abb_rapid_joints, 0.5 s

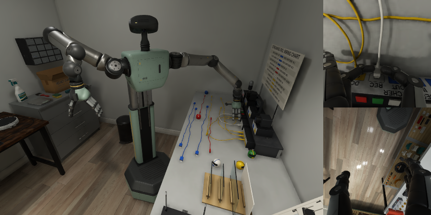R joints 31 130 -26 136 -72 31 56, 269 -468 367, 0 0 -100, 42 91 0, 126, tips 0 -75 145, 23 74 147, 0 74 147, -23 74 147. L joints 77 81 -122 62 -40 17 31, 359 732 16, 11 2 -99, -64 77 -5, 10, tips 0 16 128, 23 -99 132, 0 -12 131, -23 -104 128. Torso joints 815. Base. Camera 1082 -473 764, -77 44 -46, 51 86 -2
T_ROB_R: MoveAbsJ [31.5,130.2,-26.2,135.9,-71.8,31.0,56.0], vmax, fine, tool0;
T_ROB_R: g_MoveTo 126.1;
T_ROB_R: Set_thumb [0.0,-75.3,145.1];
T_ROB_R: Set_index [23.0,73.7,146.7];
T_ROB_R: Set_middle [0.0,73.7,146.7];
T_ROB_R: Set_ring [-23.0,73.7,146.7];
T_ROB_L: MoveAbsJ [76.5,81.4,-122.3,62.5,-40.2,17.1,30.6], vmax, fine, tool0;
T_ROB_L: g_MoveTo 9.7;
T_ROB_L: Set_thumb [0.0,15.7,128.3];
T_ROB_L: Set_index [23.0,-99.4,132.0];
T_ROB_L: Set_middle [0.0,-11.7,131.3];
T_ROB_L: Set_ring [-23.0,-103.7,127.8];
Set_torso [814.9];
Set_base [0.0,0.0,0.0];

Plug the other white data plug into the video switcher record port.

T_ROB_R: MoveAbsJ [31.3,130.1,-26.1,135.9,-71.8,31.0,56.0], vmax, fine, tool0;
T_ROB_R: Set_middle [0.0,73.6,146.8];
T_ROB_R: Set_ring [-23.0,73.6,146.8];
T_ROB_L: MoveAbsJ [75.9,79.6,-122.3,59.5,-40.1,18.8,30.6], vmax, fine, tool0;
T_ROB_L: g_MoveTo 0.0;
T_ROB_L: Set_thumb [0.0,-6.3,112.2];
T_ROB_L: Set_index [23.0,-104.0,127.2];
T_ROB_L: Set_middle [0.0,22.3,100.3];
T_ROB_L: Set_ring [-23.0,-103.7,127.7];
Set_base [0.1,0.1,0.0];
